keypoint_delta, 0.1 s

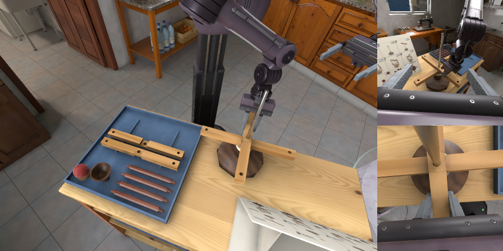R 238 565 463, -10 96 -28, -95 0 33, 30. L 472 330 517, -87 26 -41, -43 0 90, 110. Base. Camera 690, 1 77 64, 100 -1 0

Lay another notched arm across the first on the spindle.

R500504500473500509529500490 L500500500 B500500500
